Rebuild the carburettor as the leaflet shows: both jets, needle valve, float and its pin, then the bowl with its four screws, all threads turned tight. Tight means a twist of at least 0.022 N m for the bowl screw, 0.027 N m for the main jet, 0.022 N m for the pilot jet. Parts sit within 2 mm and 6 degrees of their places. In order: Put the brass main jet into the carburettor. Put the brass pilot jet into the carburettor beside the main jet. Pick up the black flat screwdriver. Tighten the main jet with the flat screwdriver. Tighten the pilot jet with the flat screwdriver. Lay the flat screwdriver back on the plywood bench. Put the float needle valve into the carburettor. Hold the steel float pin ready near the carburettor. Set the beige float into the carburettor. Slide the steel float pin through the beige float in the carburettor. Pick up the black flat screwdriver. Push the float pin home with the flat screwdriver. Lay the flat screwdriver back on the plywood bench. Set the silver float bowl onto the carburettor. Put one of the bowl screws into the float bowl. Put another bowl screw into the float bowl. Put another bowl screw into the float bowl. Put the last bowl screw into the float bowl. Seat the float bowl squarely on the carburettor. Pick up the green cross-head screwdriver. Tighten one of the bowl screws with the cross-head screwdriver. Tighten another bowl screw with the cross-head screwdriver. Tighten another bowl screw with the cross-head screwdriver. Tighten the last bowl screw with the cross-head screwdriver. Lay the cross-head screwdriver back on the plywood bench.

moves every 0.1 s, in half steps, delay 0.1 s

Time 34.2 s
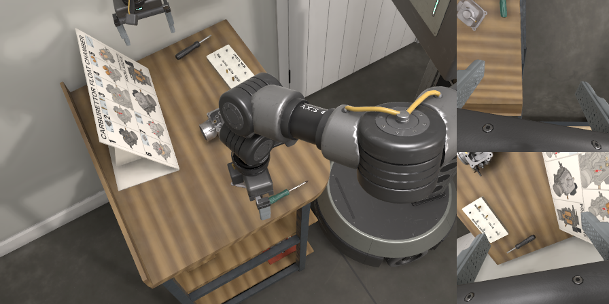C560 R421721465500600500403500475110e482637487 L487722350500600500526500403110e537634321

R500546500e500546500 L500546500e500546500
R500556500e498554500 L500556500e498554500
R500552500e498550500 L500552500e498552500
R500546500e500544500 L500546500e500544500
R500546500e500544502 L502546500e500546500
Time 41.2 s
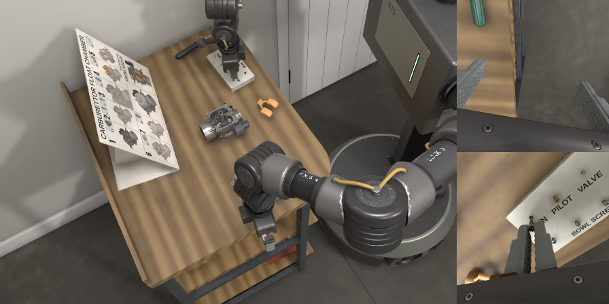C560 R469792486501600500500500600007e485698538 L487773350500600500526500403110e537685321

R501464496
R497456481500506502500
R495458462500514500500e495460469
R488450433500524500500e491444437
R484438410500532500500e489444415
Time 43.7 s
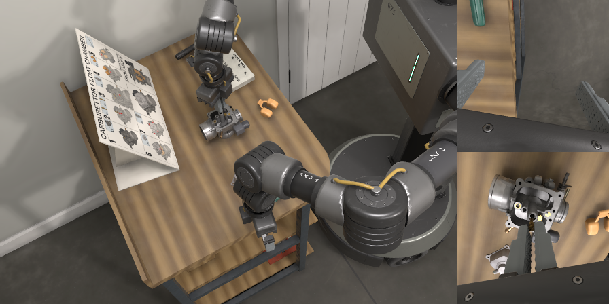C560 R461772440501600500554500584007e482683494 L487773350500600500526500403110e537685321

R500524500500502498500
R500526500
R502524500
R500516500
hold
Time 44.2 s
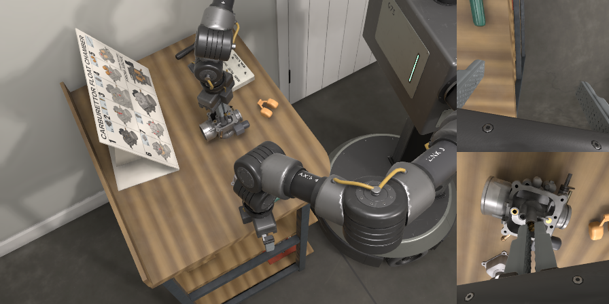C560 R461777440502600500555499584007e481687494 L487773350500600500526500403110e537685321

hold
hold
R500500500500500500510
R500500500500500500508
hold
hold
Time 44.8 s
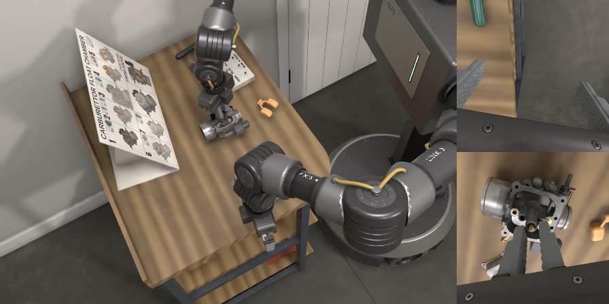C560 R461778440501600500555499584017e481687494 L487773350500600500526500403110e537685321

R502498500
R502484500
R500468500
R500458500
R500462502
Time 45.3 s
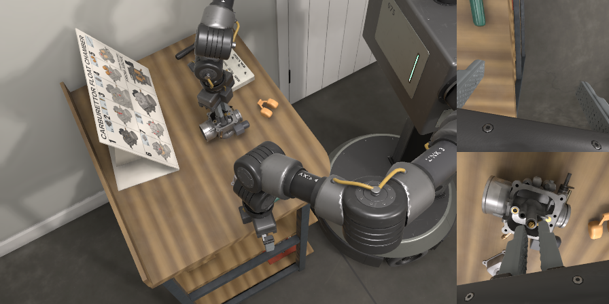C560 R461775440502600500555499584015e482686494 L487773350500600500526500403110e537685321

R502476502
hold
R500498500
hold
hold
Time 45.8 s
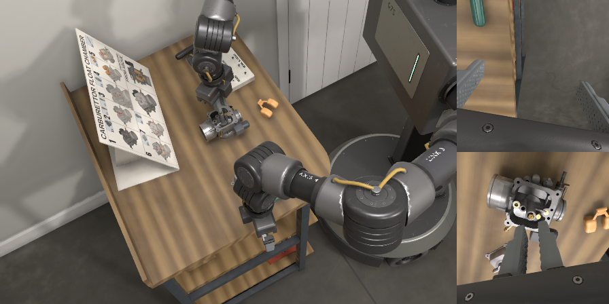C560 R461770440502600500555499584015e483682495 L487773350500600500526500403110e537685321

R499500516500518500505e502486513
R500500536500538500500e500484533
R499500561500566500500e497492560
R500500579500584500500e497498575
R498504591502598500500e501496586
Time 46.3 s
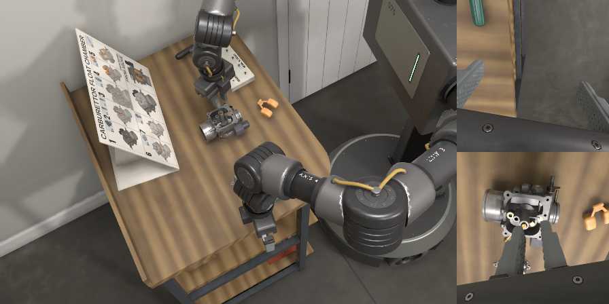C560 R461770446501600500572499569020e482680500 L487773350500600500526500403110e537685321

R499508595502606500500e502504590
R499518595502608500500e501522594
R499528595500606500500e503532594
R499542597502606500500e506538591
R499550597502608500500e509546587
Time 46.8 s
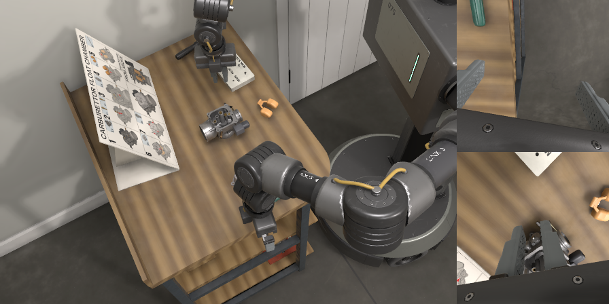C560 R461774471501600499598499481020e483685527 L487773350500600500526500403110e537685320

R500554591502602500500e512548581
R499552583500592500500e514544570
R501544565500574500500
R500530547500554500500
R500516524500528500500
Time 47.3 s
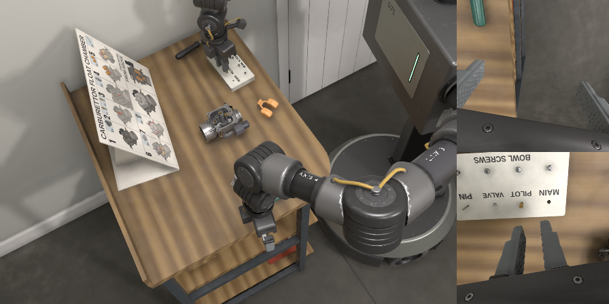C560 R461786491500600500558499418020e486695542 L487773350500600500526500403110e537685320

hold
hold
hold
hold
R502516500
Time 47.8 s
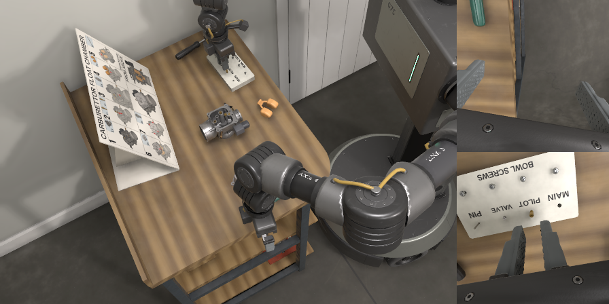C560 R461787493500600500551500414020e487696543 L487773350500600500526500403110e537685320

R502534500
R502542500
R500534500
R500520500
R502508500
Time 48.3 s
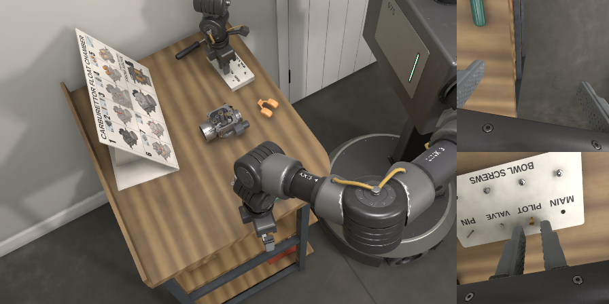C560 R461794493501600500551500414020e486700543 L487773350500600500526500403110e537685321

hold
hold
hold
R500500500500502502480
hold
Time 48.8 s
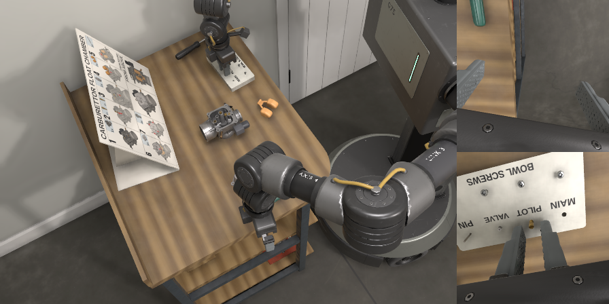C560 R461795493500600500551500414016e486701543 L487773350500600500526500403110e537685321

R500500500500500500500
hold
hold
hold
R502486500
R502476500
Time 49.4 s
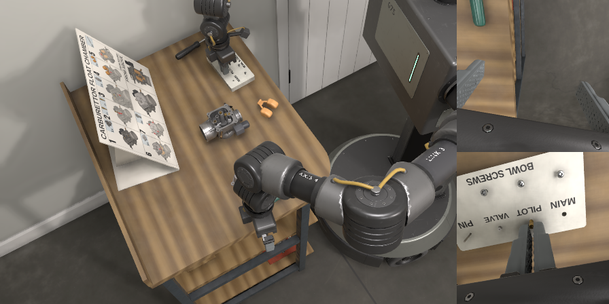C560 R461795493500600500551500414005e486700543 L487773350500600500526500403110e537685320

R500478500
hold
hold
hold
hold
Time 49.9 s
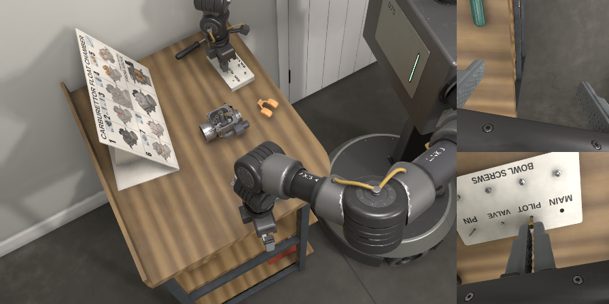C560 R461792493500600500551500414005e486699543 L487773350500600500526500403110e537685321

hold
R502500498
hold
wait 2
R500482500
R501468496
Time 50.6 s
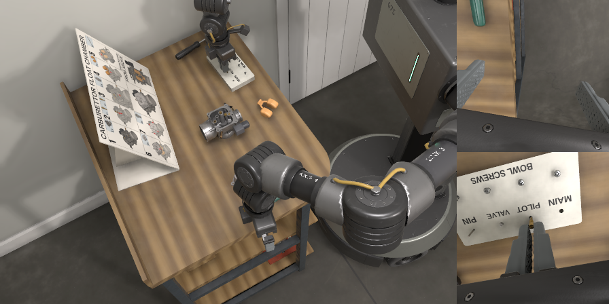C560 R461791493500600500551500414005e486699543 L487773350500600500526500403110e537685321

R499462486500502500500e499470486
R497466469502504500500e493470472
R494462444502508500500e487458447
R490454419500512500500e483456424
R488446398500514500500e482456407
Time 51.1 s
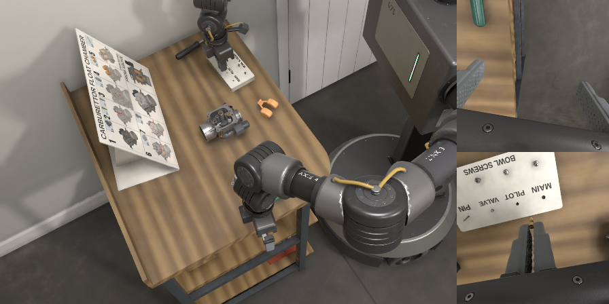C560 R460782483500600500546500411005e484690534 L487773350500600500526500403110e537685321

R488444384500516500500e484464398
R490456376500518500500e487470382
R489470370500518500500e494470373
R488484374500518500500e498486374
R488492386500516502500e502500387
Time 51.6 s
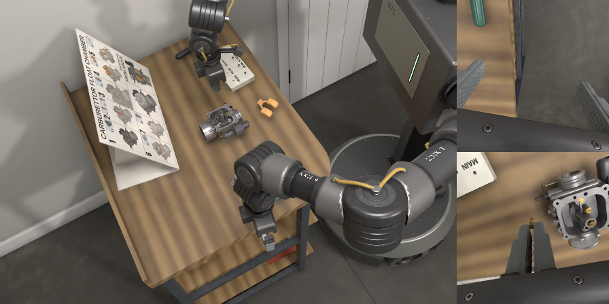C560 R457772457500600501534500406005e482683512 L487773350500600500526500403110e537684321

R492498409498514502500e504508411
R493500436498510502500
R495500469
R498500489
R500500500500500500500
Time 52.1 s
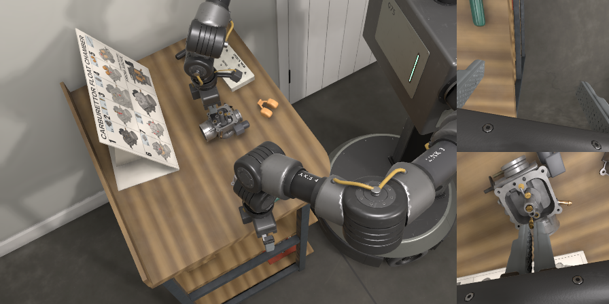C560 R455772440500600500526500403005e482684492 L487773350500600500526500403110e537685321

hold
hold
R500512500500500502500
R500522500499500504500
R500520502
hold
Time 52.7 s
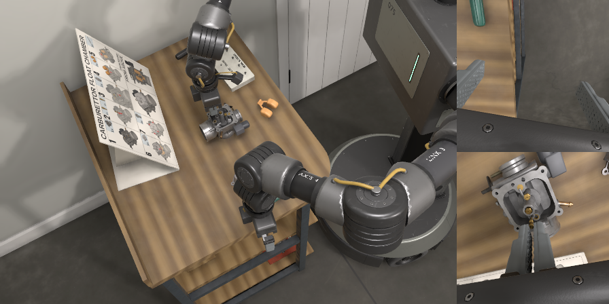C560 R455775440498600500526500403005e482686492 L487773350500600500526500403110e537685320

hold
hold
R502506498
R502512498500498502500
R502518498
R500518500
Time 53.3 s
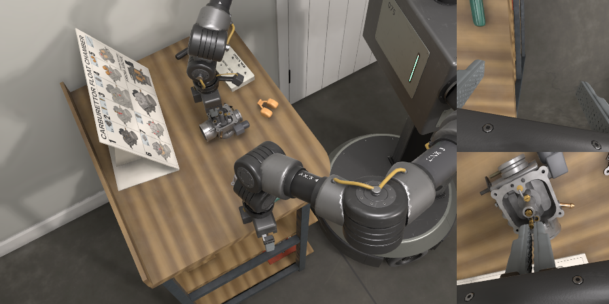C560 R455776440498600500526500404005e482687492 L487773350500600500526500403110e537685320

R500520500
R500520500
hold
hold
hold
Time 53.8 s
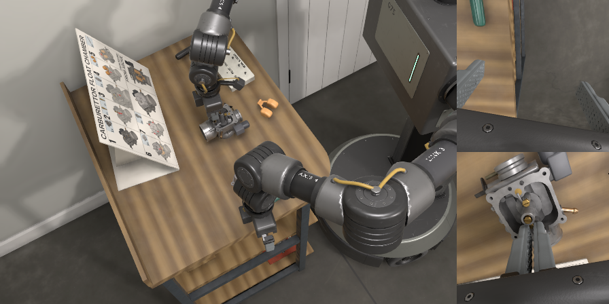C560 R455780439497600500527500404005e481689492 L487773350500600500526500403110e537685321

hold
R498502500
hold
R502502502
hold
R504502503
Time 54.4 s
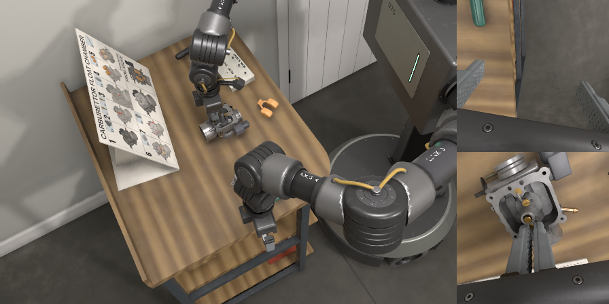C560 R455780440497600500527500404005e481690492 L487773350500600500526500403110e537685321

R502502500
R500502500
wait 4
R500502498
hold
R500502500
R500502502
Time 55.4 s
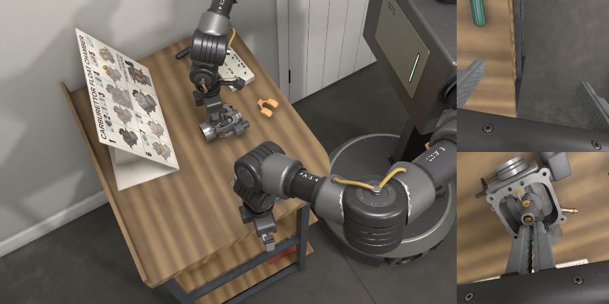C560 R455780439497600500527500404005e481690492 L487773350500600500526500403110e537685321

R499502504
R500502502
hold
R500502500
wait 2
R498502498
hold
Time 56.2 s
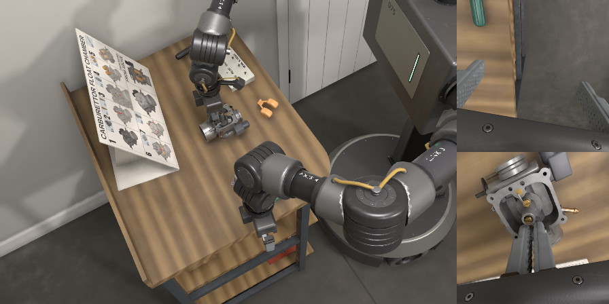C560 R455780440497600500527500404005e481690492 L487773350500600500526500403110e537685320

hold
R502502502
hold
R503502505
R502502502
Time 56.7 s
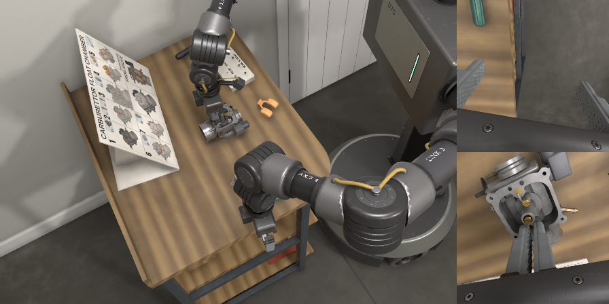C560 R455780440497600499527500404005e481690492 L487773350500600500526500403110e537685320

R500502500
hold
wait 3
R502502498
hold
R500502500
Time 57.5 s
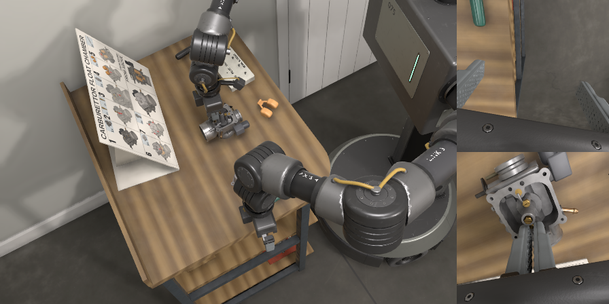C560 R455780440497600500527500404005e481690492 L487773350500600500526500403110e537685321

R498502502
hold
hold
R500502500
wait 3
R500502500500500500510
hold
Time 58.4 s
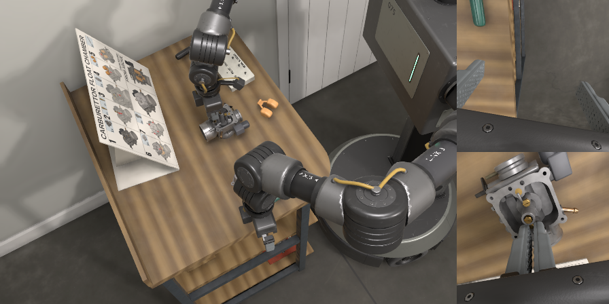C560 R455780440497600500527500404007e481690492 L487773350500600500526500403110e537685320

hold
hold
R502490500
R502476500
R500462500
R500458500e508466501
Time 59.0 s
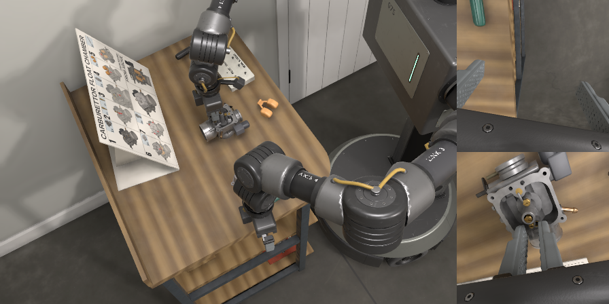C560 R455778440497600500527500404015e481688493 L487773350500600500526500403110e537685321

R500468500
R500484500
hold
R500500500
hold
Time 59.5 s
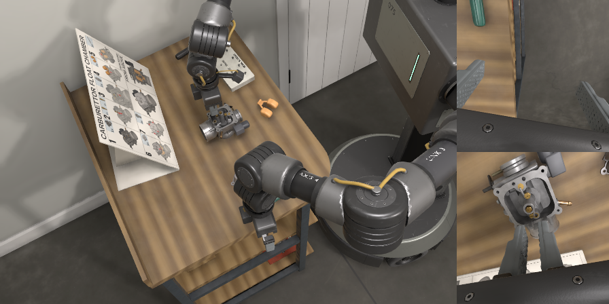C560 R455772440497600500527500404015e482684493 L487773350500600500526500403110e537685321

R500502500
R500516502
R499534504
R499540506
R497532504
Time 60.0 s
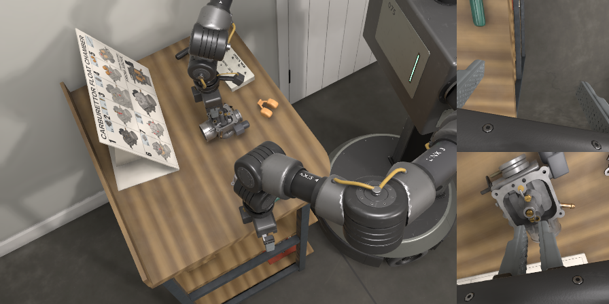C560 R455778440498600500527500404015e481687493 L487773350500600500526500403110e537685320

R500518502
hold
R500500500
hold
hold
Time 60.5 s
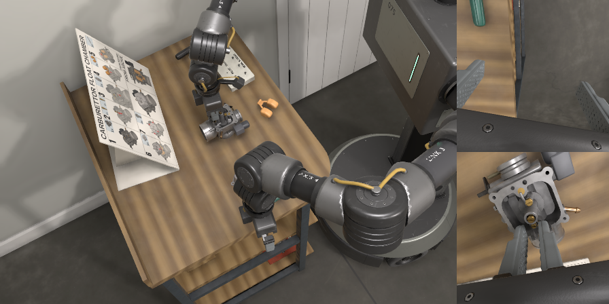C560 R455780440497600500527500404015e481689493 L487773350500600500526500403110e537685320

hold
R502500502
hold
R500498502
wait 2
R500500502
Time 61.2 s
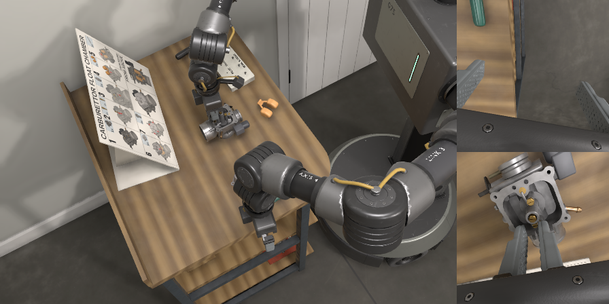C560 R455780441497600500527500404015e481689493 L487773350500600500526500403110e537685320

hold
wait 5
R500500500
hold
hold
R502480498
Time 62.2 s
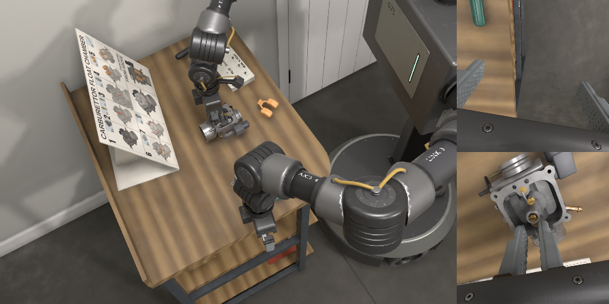C560 R455780441497600500527500404015e481689493 L487773350500600500526500403110e537685320

R503462496500500500516
R500456502500494500500
R498466512502484500500
R493476529504466501500
R490482547506448501500e505470529
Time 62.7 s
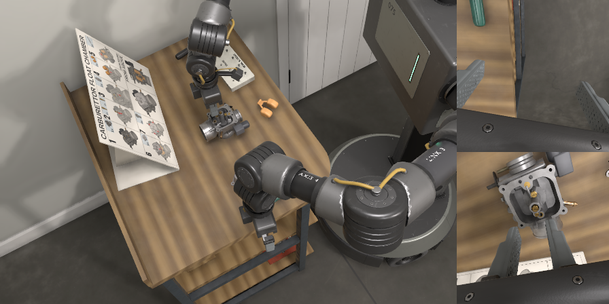C560 R455772442497600500533501406031e482685494 L487773350500600500526500403110e537685321

R486484569508426501500e507464542
R482482580508410501500e509458550
R480480590510400500500
R479478592512396500500
R479478594513394498500e512474559
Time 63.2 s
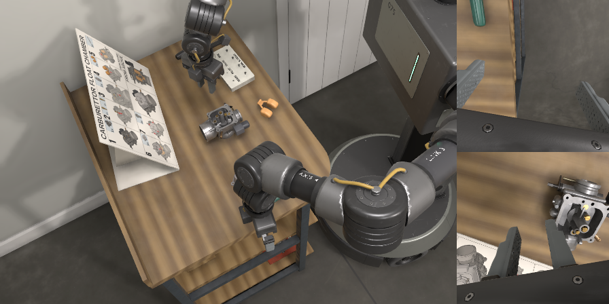C560 R450767462494600505590507457031e484674507 L487773350500600500526500403110e537685320

R479480592513396498500e512478559
R479486594515396497500e507494562
R479494594515396497500
R479508594516396493500e504512558
R477520591518396493500e504516556
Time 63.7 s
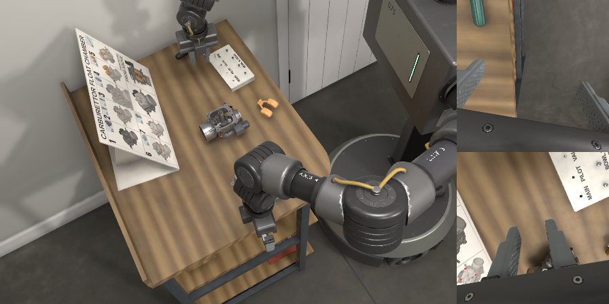C560 R445765485491599510591504542031e487672522 L487773350500600500526500403110e537685320

R479534592518396493500e500530555
R479546592518396491500e500540557
R479554594518396489500e500544555
R477556591518398489500e501548553
R479556592520398489500e503550553
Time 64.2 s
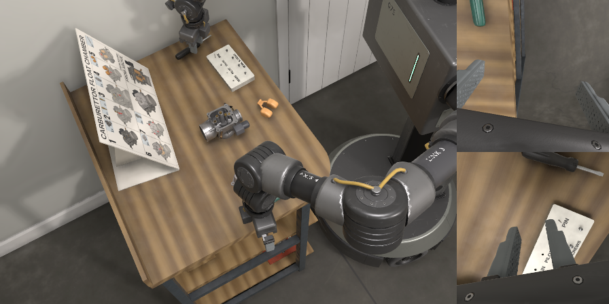C560 R440776507488598515525488596031e487681535 L487773350500600500526500403110e537684320

R479556592520398489500e505552552
R480554588519402487500e508550548
R482548580519412487500e508552544
R487538563516430491500e506542534
R490526545511450494500e506526523
